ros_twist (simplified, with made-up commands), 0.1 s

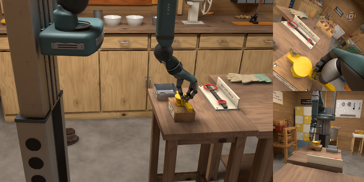R 508 73 112, 0 0 -100, 99 13 0, 5, tips 15 35 124, 21 53 125, 3 55 125. Base. Camera 309 -1074 667, -1 91 -42, 100 2 3

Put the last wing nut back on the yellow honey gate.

twist: {linear: {x: 0.000, y: 0.000, z: 0.000}, angular: {x: 0.00, y: 0.00, z: 0.00}}
gripper: {position: 0.003}
thumb: {thumb_x: -0.001, thumb_y: -0.078, thumb_z: 0.024}
index: {index_x: 0.005, index_y: 0.051, index_z: 0.017}
middle: {middle_x: -0.004, middle_y: 0.042, middle_z: 0.020}
cmd_vel: {linear: {x: 0.000, y: 0.000}, angular: {z: 0.00}}
